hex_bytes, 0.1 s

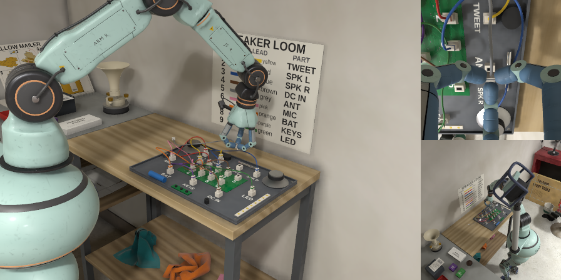R 94 524 1174, -13 99 11, 94 9 32, 9, tips 0 -13 132, 12 7 132, -9 5 131. Base. Camera 603, 1 39 92, 100 -2 0

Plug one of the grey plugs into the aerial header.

7F980280A800800800FFF800800800800800800800800800800800800
